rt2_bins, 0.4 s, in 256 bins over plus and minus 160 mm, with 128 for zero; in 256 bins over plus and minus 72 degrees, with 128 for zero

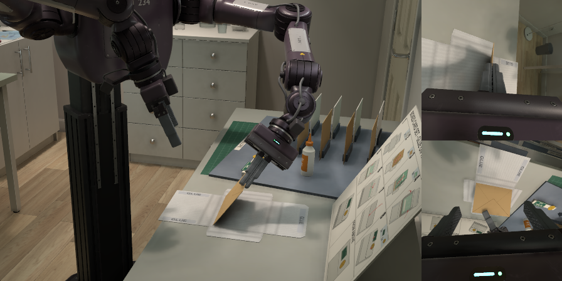R 457 -90 204, 20 34 -92, -86 51 0, 110. L 565 29 93, 0 -73 -68, -63 -53 57, 0. Base. Camera 1375 -699 600, -74 57 -36, 61 79 2

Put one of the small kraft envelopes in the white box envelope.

0 128 128 128 128 128 128 0 128 128 128 128 128 128 199 128 128 128
